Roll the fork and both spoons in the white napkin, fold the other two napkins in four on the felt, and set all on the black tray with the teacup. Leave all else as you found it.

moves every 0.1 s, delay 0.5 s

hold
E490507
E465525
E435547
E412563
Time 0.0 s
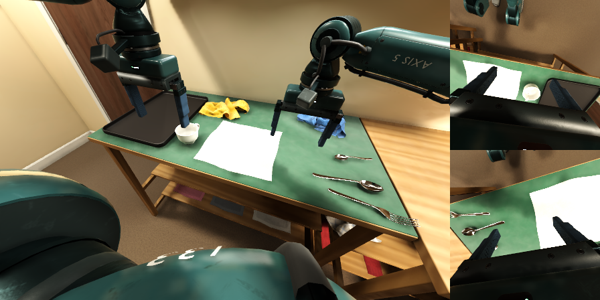C543 R550563326500600500408500538110e599518269 L468547322501600500407501538110e402490285 E522543

E410565
E429551
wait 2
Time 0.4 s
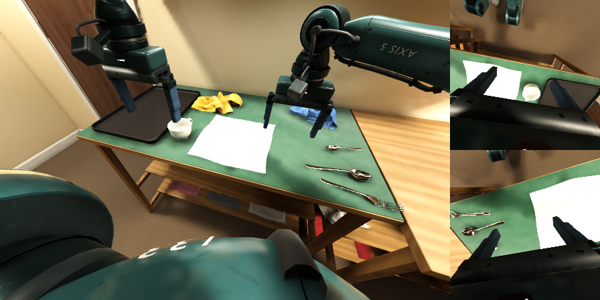C548 R538561332500600500404500527110e592516282 L456545318501600500404501526110e395488274 E515548

hold
hold
hold
hold
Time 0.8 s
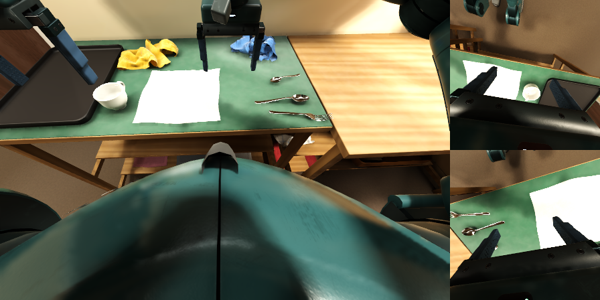C561 R501555342500600500400500494110e569511312 L428539302501600500400501494110e385482240 E496561

hold
R500498500 L500498500
R500493500e500493500 L500493500e500493500
R500486500e500485500 L500486500e500485500
R500479500e500480500 L500479500e500480500
R500474500e499478500 L500475500e501478499
R500475500e499477499 L500475500e501478499
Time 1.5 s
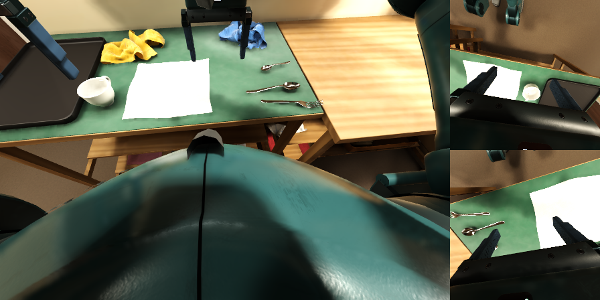C562 R499555342500600500400500492110e567510313 L427539301501600500400501492110e385482238 E495562

R500479500e500479500 L500479500e500480500
R500481500e500480500 L500480500e500480500
R500481500e500480500 L500481500e500480500
R500482499e500481500 L500482500e500480500
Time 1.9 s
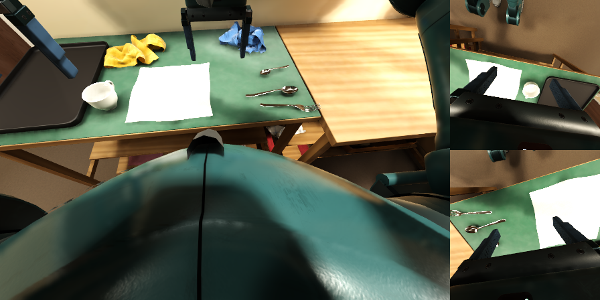C562 R499554342500600500400500492110e567509313 L427538301501600500400501492110e385480238 E495562

R500481500e500481500 L500482500e500481500
R500484500e500483500 L500484500e499482501
R500491500e501487501 L500490500e498486501
hold
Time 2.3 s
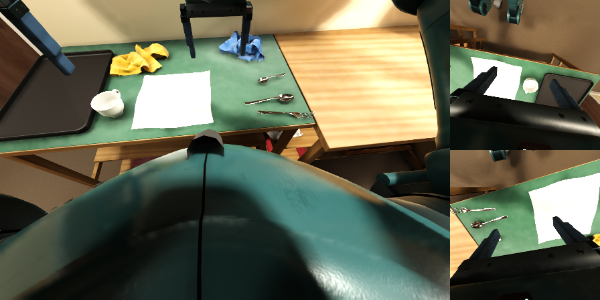C562 R499553342500600500400500492110e567508313 L427537301501600500400501492110e385480238 E495562

hold
L500500500
hold
hold
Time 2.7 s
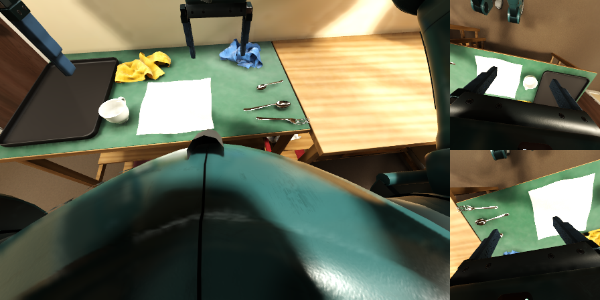C562 R499554342500600500400500492110e567509314 L427538301501600500400501492110e385481238 E495562

B503502500
B513507500
B526515500
B538522500
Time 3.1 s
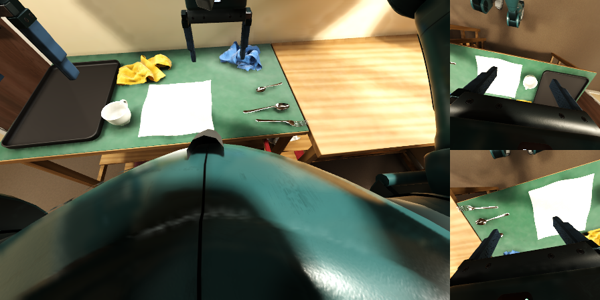C562 R499555342500600500400500492110e567510314 L427539301501600500400501492110e385482238 E495562

B545526500
B548527501
B547527501
B541523500
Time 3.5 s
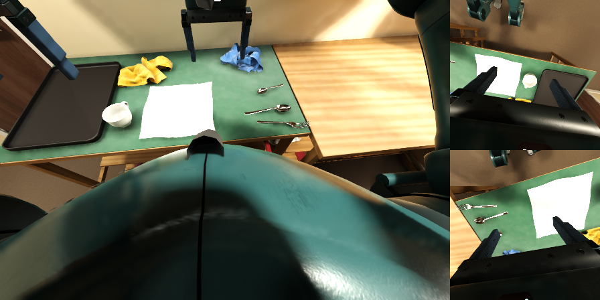C562 R499555342500600501400500492110e567510314 L427539301501600501400501492110e384482239 E495562

B531518500
B517510500
hold
hold
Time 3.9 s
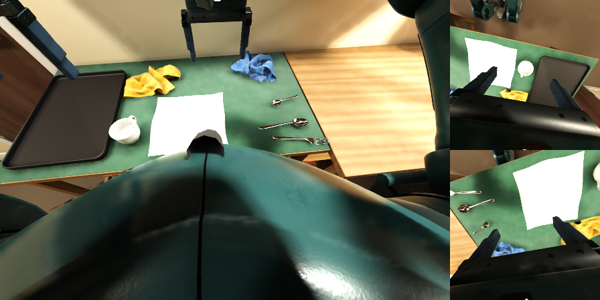C562 R499555342500600500400500492110e568510313 L427539301501600500400501492110e385482238 E495562

hold
hold
hold
hold
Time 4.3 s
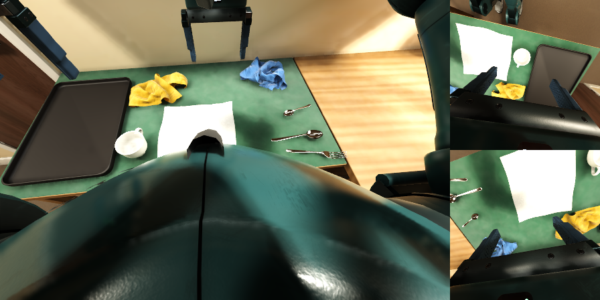C562 R499555342500600500400500492110e568510313 L427539301501600500400501492110e385482238 E495562

E500499
E503486
E509460
E515434
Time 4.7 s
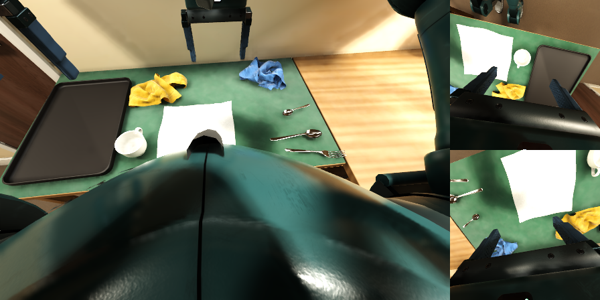C562 R499555342500600500400500492110e568510313 L427539301501600500400501492110e385482238 E495562

E518421
E516430
E510455
hold
hold
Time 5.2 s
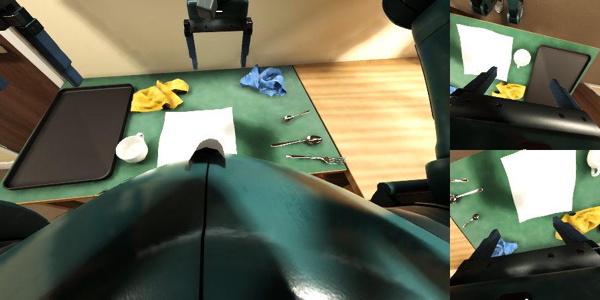C554 R502558340500600500400500495110e570513309 L429542301501600500400501495110e385485239 E497554

hold
hold
hold
hold
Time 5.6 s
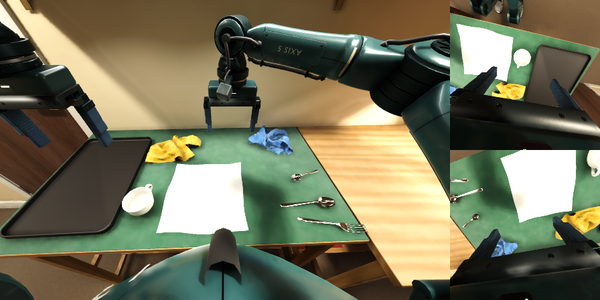C541 R508564336500600500400500500110e574519302 L433548301501600500400501500110e386491242 E500541

R501501499500501500496
R503503499500502500491
R507505498500504500500
R510507496500506500496
R513509495500508500500
R515511495500509500496
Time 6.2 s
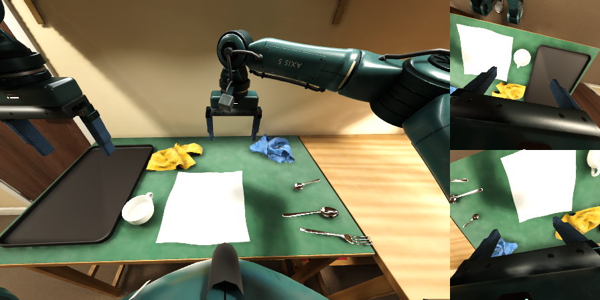C540 R508564336500600500400500501110e575520302 L433548301501600500400501500110e386491242 E500540

R517513494500511500500
R519514492500512500495
R522515491499513500500
R524517491499515500496
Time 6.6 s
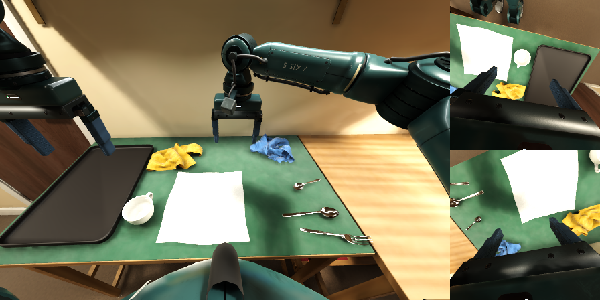C540 R512567335500600501400500508097e579521301 L433548301501600500400501500110e386491242 E500540

R525519491500516500500
R526519490500516500495
R527519490500517500500
R528521490500518500496
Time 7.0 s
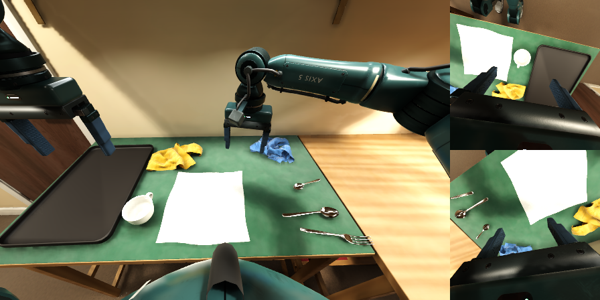C540 R520573332500600501403500525088e588524298 L433548301501600500400501500110e386491242 E500540

R528521489499518500500
R529521489499518499496e523506484
R529521489500518499500
R529521489500518500495
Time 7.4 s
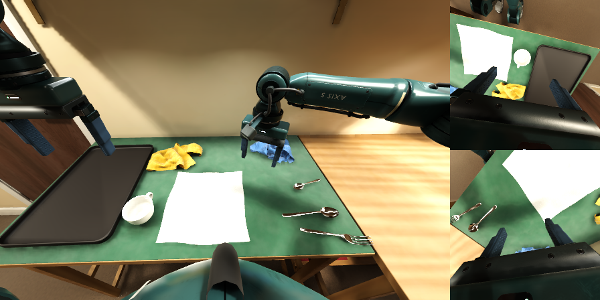C540 R531581328500600501412499548079e600528293 L433548301501600500400501500110e386491242 E500540

R529521489500518500500
R528521490500518500496
R527520490500517500500
R527519490500516500496
